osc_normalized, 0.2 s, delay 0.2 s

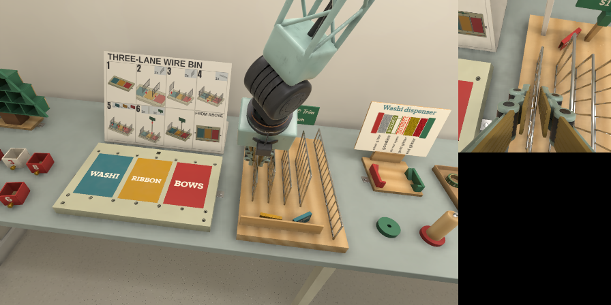R 745 31 80, 31 -29 -91, -67 -74 0, 16. Camera 373 439 603, 57 -46 -68, -59 -80 6

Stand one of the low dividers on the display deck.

[0.000, 0.000, 0.000, 0.000, 0.000, 0.000, 1.00]
